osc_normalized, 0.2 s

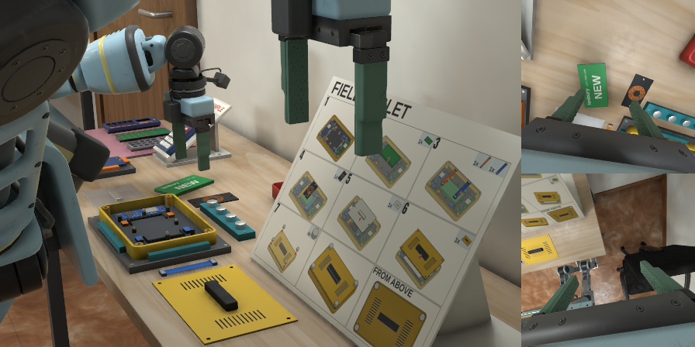R 364 -404 1102, -1 0 -100, 0 -100 0, 110. L 544 436 826, 0 1 -100, 12 -99 -1, 80. Base. Camera 21 -1011 1283, 40 87 -31, 90 -43 -3

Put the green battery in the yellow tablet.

[0.000, 0.000, 0.000, 0.000, 0.000, 0.000, -1.00, -0.095, 0.103, -0.092, -0.006, -0.002, 0.305, -0.46, 0.000, 0.000, 0.000]
